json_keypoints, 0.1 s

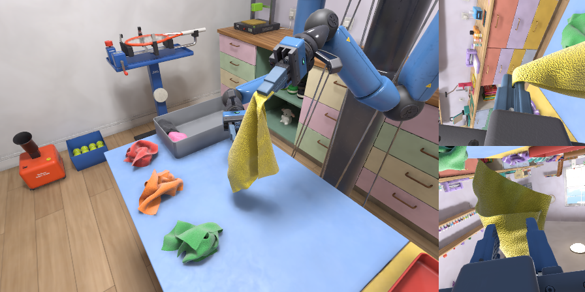R 467 -67 157, 47 87 -14, -88 47 -1, 35. L 500 50 375, 89 16 -44, -43 -8 -90, 2. Base. Camera 850 402 607, -42 -66 -62, -83 56 -3
{"right": {"points": [410.9, -171.6, 174.2, 491.5, -80.0, 157.3, 442.8, -53.9, 156.9]}, "left": {"points": [393.9, 31.2, 427.6, 495.6, 49.0, 365.5, 505.0, 50.7, 385.2]}, "base": [0.0, 0.0, 0.000]}

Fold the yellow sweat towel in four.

{"right": {"points": [410.7, -171.3, 174.1, 491.4, -79.8, 157.3, 442.6, -53.7, 156.8]}, "left": {"points": [393.8, 31.2, 427.5, 495.9, 49.1, 366.3, 504.6, 50.7, 384.6]}}
